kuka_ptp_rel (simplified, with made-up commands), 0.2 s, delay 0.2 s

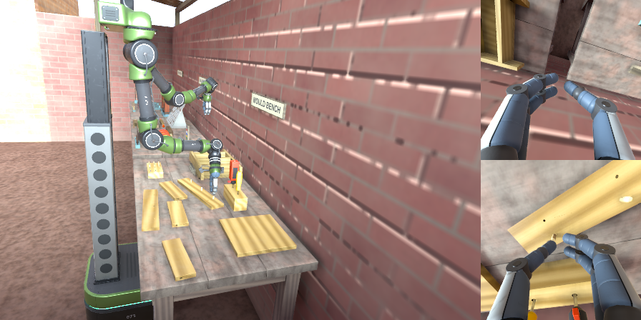R joints -10 0 85 -38 -97 -73, 442 -228 63, 0 -1 -100, 14 99 -1, 10, tips 0 -16 148, 12 11 146, -12 12 147. L joints 30 39 73 -37 -95 -119, 588 594 332, 0 -1 -100, -18 98 -1, 9, tips 0 13 145, 12 -12 147, -12 -12 146. Torso joints 748. Base. Camera 12 -1671 745, 35 88 -31, 94 -34 8

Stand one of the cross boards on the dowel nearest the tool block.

R: PTP_REL {A1 0.02, A2 0.12, A3 -0.21, A4 0.01, A5 0.06, A6 0.01}
R: GRIP(7.5)
L: PTP_REL {A1 -0.05, A2 0.10, A3 -0.27, A4 -0.03, A5 0.09, A6 0.11}
L: GRIP(9.1)
